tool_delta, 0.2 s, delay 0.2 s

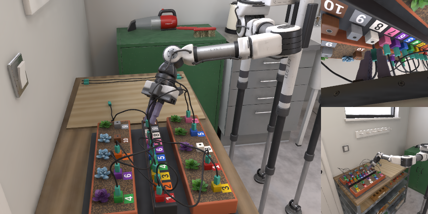R -40 497 813, -36 76 -54, 83 -1 -56, 11. Base. Camera 609, -1 48 87, 100 1 0

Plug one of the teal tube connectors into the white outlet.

R519499522500502500489 B500500500
